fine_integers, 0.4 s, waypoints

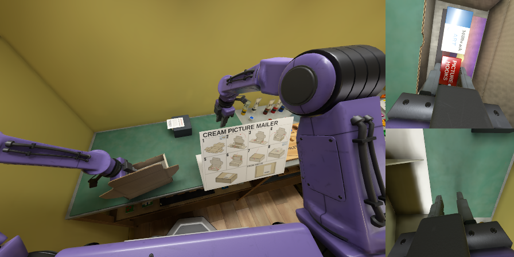R 571 -193 1021, 0 0 -100, 95 31 1, 30. L 364 245 913, 9 -28 -96, -95 -30 0, 39. Base. Head -5 50. Camera 128 -6 1517, 64 -6 -77, -9 -100 0
57119,-19290,102109,18471,25380,76,3047,36395,24491,91288,23764,-17405,3518,3863,0,0,0,-872,8734

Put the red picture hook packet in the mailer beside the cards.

57008,-19422,102159,18472,25381,86,3047,36276,24485,89342,23798,-17402,3545,3486,1,0,2,-828,8728
